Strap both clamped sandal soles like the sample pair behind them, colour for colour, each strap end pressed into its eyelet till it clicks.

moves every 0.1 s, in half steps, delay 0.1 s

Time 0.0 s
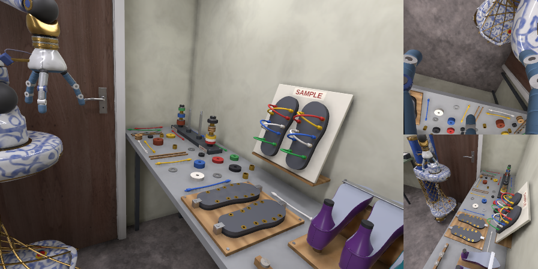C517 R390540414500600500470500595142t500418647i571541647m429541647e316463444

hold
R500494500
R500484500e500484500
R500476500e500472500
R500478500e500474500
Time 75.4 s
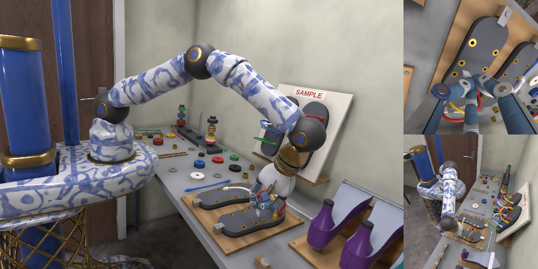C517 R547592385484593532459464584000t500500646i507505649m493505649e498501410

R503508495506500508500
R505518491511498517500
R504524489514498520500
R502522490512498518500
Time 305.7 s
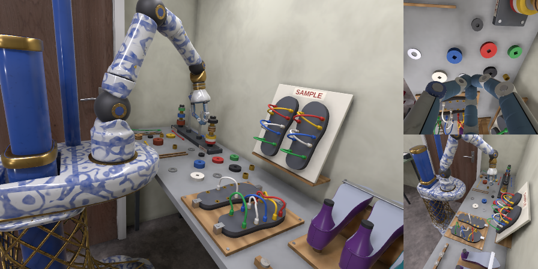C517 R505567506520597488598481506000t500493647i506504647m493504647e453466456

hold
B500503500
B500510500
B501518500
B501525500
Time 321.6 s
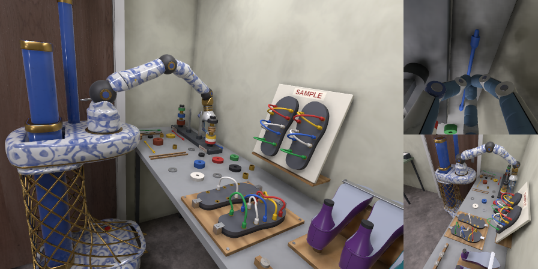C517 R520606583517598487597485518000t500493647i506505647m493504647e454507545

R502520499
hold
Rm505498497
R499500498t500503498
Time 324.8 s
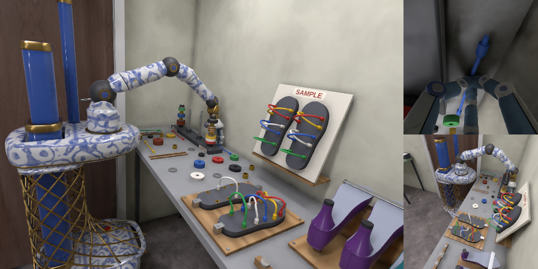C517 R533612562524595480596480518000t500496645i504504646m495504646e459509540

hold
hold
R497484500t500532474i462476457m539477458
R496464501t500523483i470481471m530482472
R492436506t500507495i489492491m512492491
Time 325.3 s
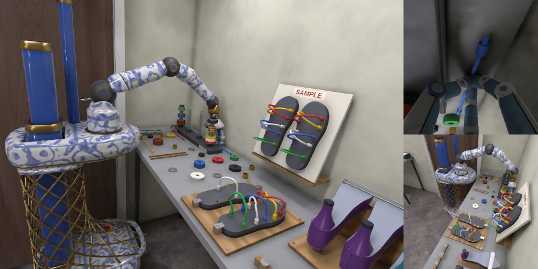C517 R533611562524595479596480518000t500496645i504504646m495504646e459509539

R490418510t500495501i503500500m498500500
R489404512t500495501i504501500m497501500
R488400510
R486396511m499501500
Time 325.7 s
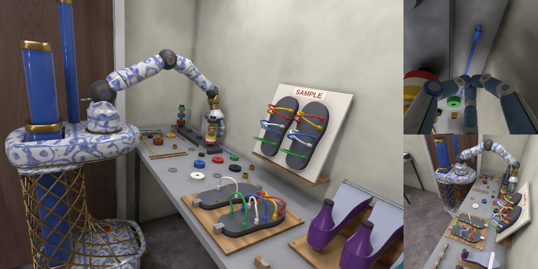C517 R531596563524595480596479518001t500491646i507505646m492504646e454500538

R486396511
R488404510
R489414509
R491430508
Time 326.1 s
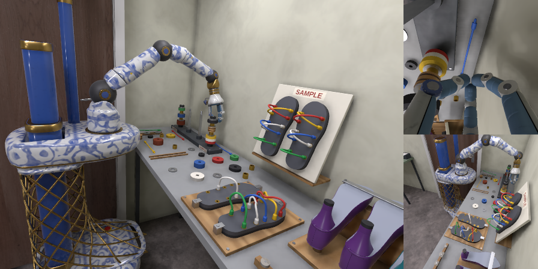C517 R528574566524595480596479518004t500490647i509505646m491505646e448491536

R494442505
R497468503
R500488503
hold
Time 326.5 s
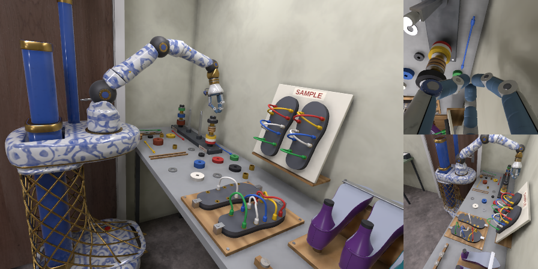C517 R527563567524595480596480518004t500490647i509505646m491505646e446487535

R500500500
R501498494t500497500i503501500m497502500
R513492474t500492500i507504500m493504500
R525484451
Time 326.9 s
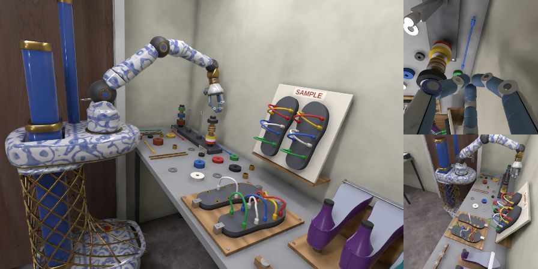C517 R527563567524595479596480518005t500489647i509505646m491505646e446488535

R536486427504498502500
R540494413508496504500
R542508406514490507500
R544520405522484511500
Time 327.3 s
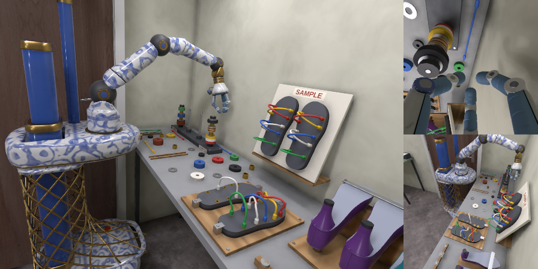C517 R533560553523596482596480519019t500482647i515509646m485509646e448486528

R542540412531480513500
R539556419538476515500e550534397
R532568435543472514500
R528572449545472515500
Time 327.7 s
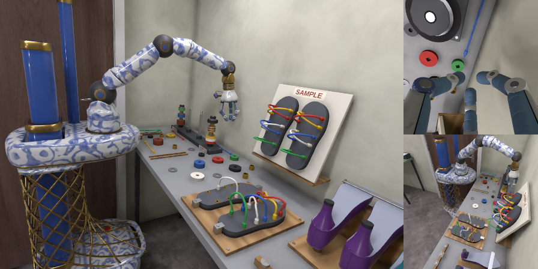C517 R541568536515599505595484528020t500482647i516509646m485509646e456489510

R519572466549472512500
R515572480549472509500
R509572492549472506500
R505574503549474504500
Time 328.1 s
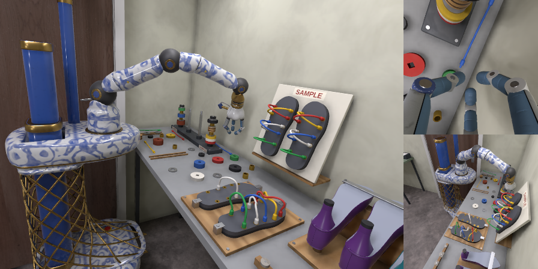C517 R545583529502592539589481541020t500482647i516509646m485509646e466505492

R501574514545478502500
R499574521540482501500
R497564525527490501500
R496552524516494500500
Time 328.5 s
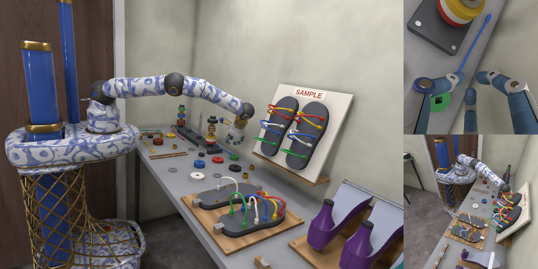C517 R546597532492575565582468547020t500482647i516509646m485509646e473528484

R497528515
hold
hold
hold
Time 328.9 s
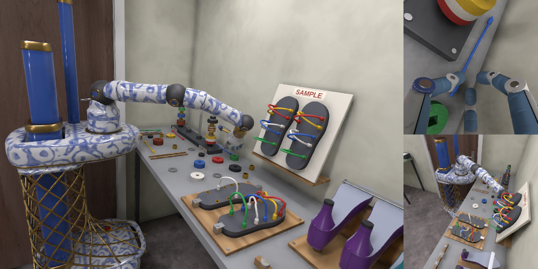C517 R545604536490571570581465547020t500482647i516509646m484509646e474536485

R498512510499494498500
R500524518499486498500
R501528520500484500500
R500524513500484500500e502608578
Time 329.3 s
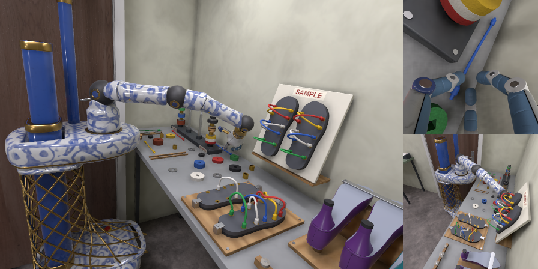C517 R545606537487571569578465551020t500482647i516509646m485509646e475540488

R497514505e498588561
R495508504
hold
hold
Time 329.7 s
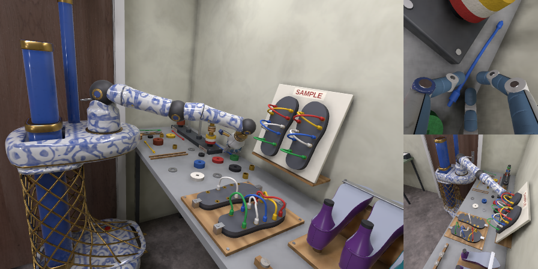C517 R545610539482571568574465557020t500482647i516509646m485509646e475555499

hold
R500500500
R497502500500498500500
hold
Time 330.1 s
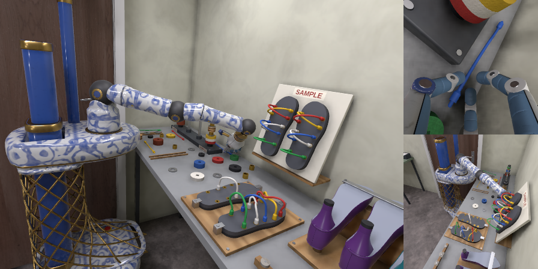C517 R545610539482571568574465557020t500482647i516509646m484509646e475556500

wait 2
R498500501t500505500i496498500m504498500
R497502500
Rt500505500i496498500e502490493
R497502500t500505500i496498500m504498500
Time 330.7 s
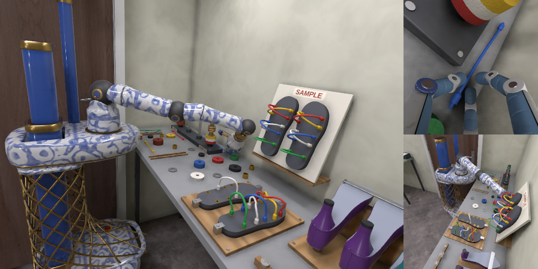C517 R544610539481571568574465557014t500485647i513508646m487508646e475556500

R499502498500500500500t500505500i496498500m504498500
Rt500505500i496497500m504498500
Rt500505500i496497500m504498500
R500496500t500505500i496497500m504498500
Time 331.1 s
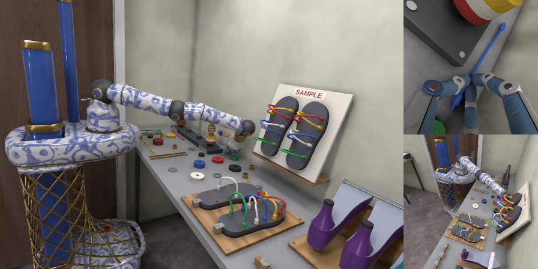C517 R544611539481571568574465557004t500491647i509506647m491505646e475555499

R503482500t500505500i495497500m504497500
R503464500t500506499i495497499m505497499e506468485
R503444500t500506499i494496499m506496499e508436475
R503424500t500506498i493495498m507496498
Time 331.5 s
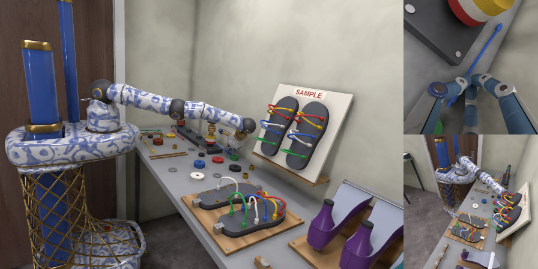C517 R544608539481571568574465557000t500494648i507505648m493505648e476552498

R499412498t500502498i496497498m503498498
R499406498m503497497
R499412498m503497498
R500422500m504497498
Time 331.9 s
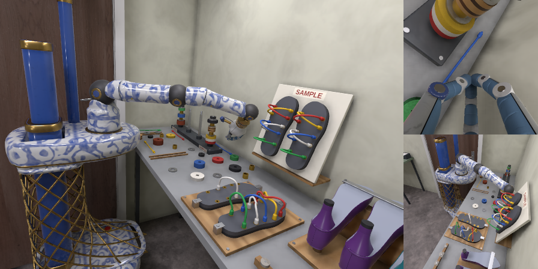C517 R544591539481571568574465557000t500493649i507504649m493504648e476536493

R498436501t500505498i495497497m505497498
R498448501
R500470500
R500488500t500504498
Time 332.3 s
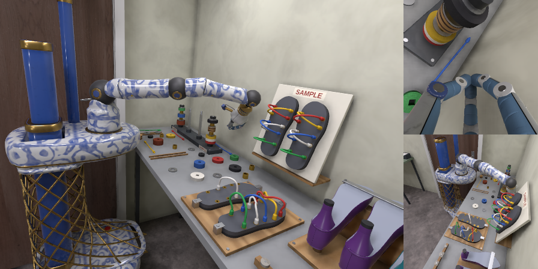C517 R544577539481571568574465557000t500493648i507504648m493504648e475529494

Ri496497498
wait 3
Ri495497497
Ri496498497
hold
Ri495498497m505497497
Rt500504497i495497497
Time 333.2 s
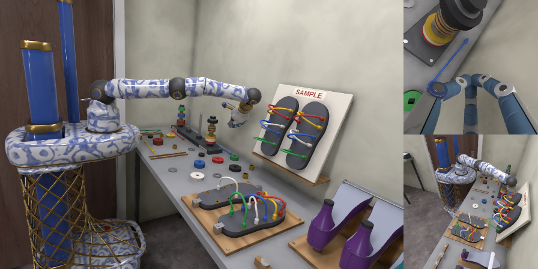C517 R544575539481571568574465557000t500493648i507504648m494504648e475530494

hold
Rt500505497i494497497m506496497
Rt500506497i492496496m507496496
R499500498i493496496
R494506492t500502498i496498497m504498497
R487510485t500494499i503502499m496502499
R485512479t500489499i509505499m491505499
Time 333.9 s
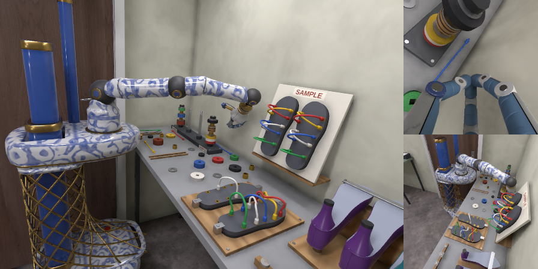C517 R544576538481571568574465557000t500492647i507504647m493504648e475528493

R484512480t500490500i509506500m491506500
R490508488m493504500
Ri503502500m497502500
hold
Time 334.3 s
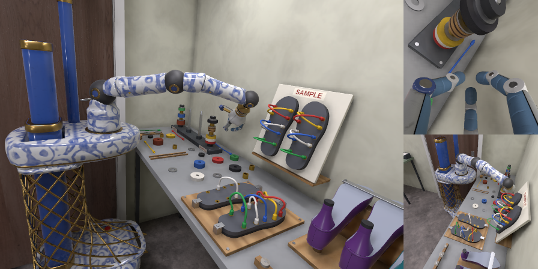C517 R541578535481571568574465557020t500482647i515509647m485509647e473522487

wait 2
R498500501
R498500504 B500499500
R498500504 B500498500
R498500504 B500497500
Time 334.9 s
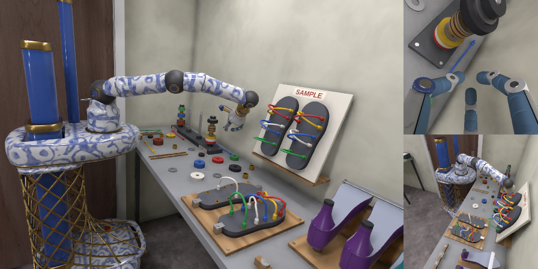C517 R541578535481571568574465557020t500482647i516509646m484509647e473522487

R497500505 B500496500
R495498509 B499495500
R495498509 B499494500
R493498511 B500494500
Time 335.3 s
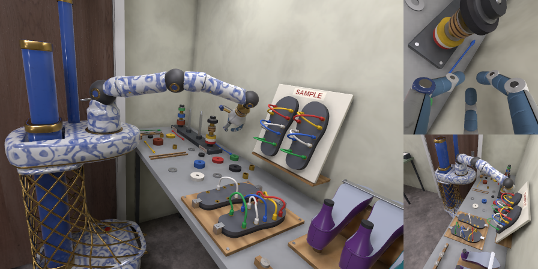C517 R541578535481571568574465557020t500482647i516509646m484509647e473521485

R495500512 B500493500
R494500515 B500492500
R491498515 B499491500
R491498518 B499491500
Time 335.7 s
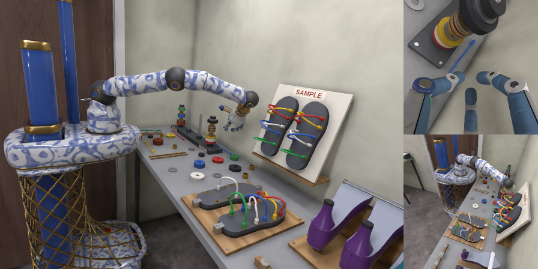C517 R541578535481571568574465557020t500482647i516509646m484509647e474519483

R490500519 B499490500
R490500519 B499489500
R491500520 B499488500
R489498522 B499487500
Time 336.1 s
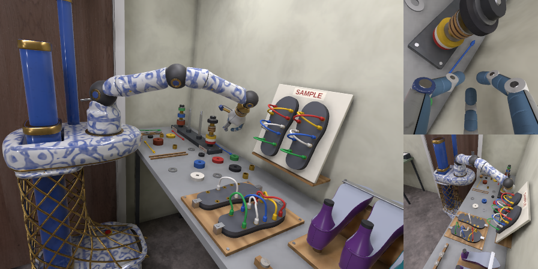C517 R541578535481571568574465557020t500482647i516509646m484509647e475516479

R487498526 B500487500
R486500524 B499487500
R487500526 B499486500
R487498526 B499485500
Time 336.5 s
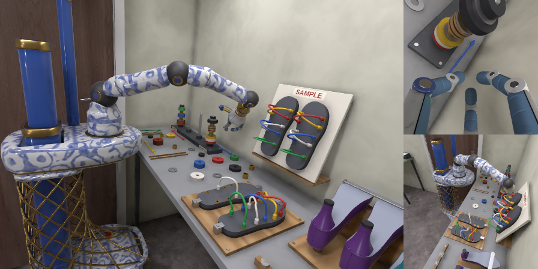C517 R541578535481571568574465557020t500482647i516509646m484509647e476513475

R486500527 B499484500
R486500527 B499484500
R484498528 B499484500
R486498530 B499484500
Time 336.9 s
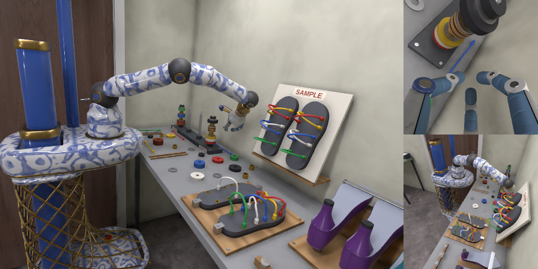C517 R541578535481571568574465557020t500482647i516509646m484509647e478510471

R484500531 B499483500
R484500531 B499483500
R484500531 B499482500
R485498533 B499482500
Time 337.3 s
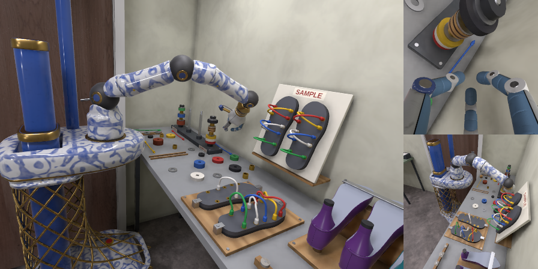C517 R541578535481571568574465557020t500482647i516509646m484509647e480508466

R483498532 B499482500
R483500532 B499482500
R483500532 B499482500
R484498531 B498482500
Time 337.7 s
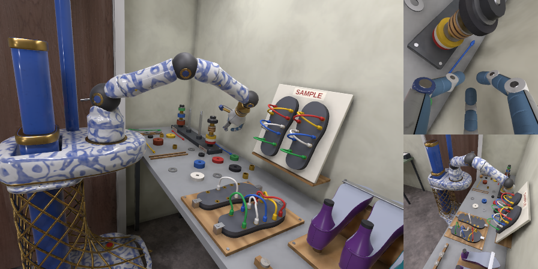C517 R541578535481571568574465557020t500482647i516509646m484509647e483506462

R484498534 B498482500
R484500531 B499482500
R483500532 B499482500
R484500534 B499482501
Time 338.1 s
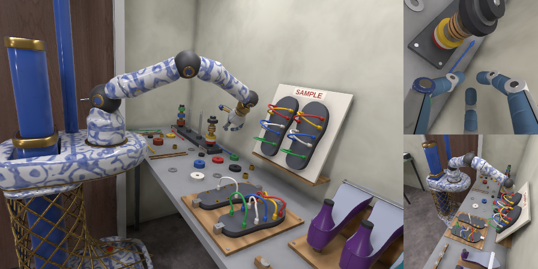C517 R541578535481571568574465557020t500482647i516509646m484509647e486504458

R483498532 B499482501
R484498531 B499482500
R486500530 B499482499
R484500531 B499483500
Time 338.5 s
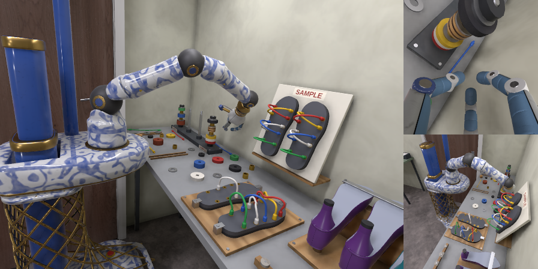C517 R541578536481571568574465557020t500482647i516509646m484509647e488503454

R484500531 B499483500
R484500531 B499483500
R486498527 B499484500
R486498527 B499485500
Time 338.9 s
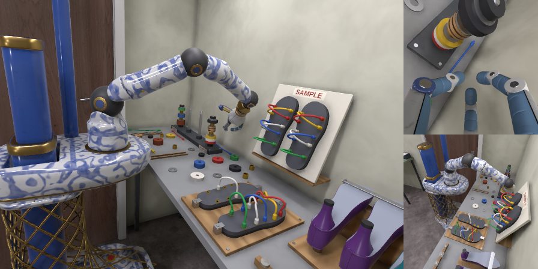C517 R541578535481571568574465557020t500482647i516509646m484509647e491502450

R484500528 B499485500
R487500526 B499485500
R489498524 B499486500
R488498523 B499487500
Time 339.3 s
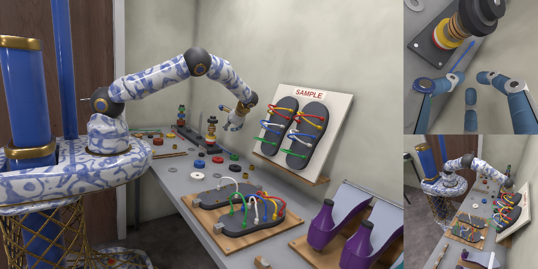C517 R541578535481571568574465557020t500482647i516509646m484509647e494501448

R488500523 B499487500
R488500523 B499487500
R491500520 B499488500
R490498519 B499489500
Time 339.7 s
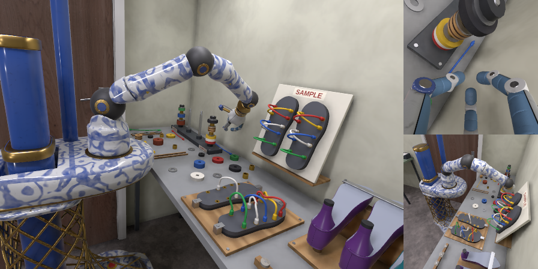C517 R541578535481571568574465557020t500482647i516509646m484509647e496501445

R490500519 B499490500
R491500518 B500491500
R493500516 B500492500
R493500514 B500492500
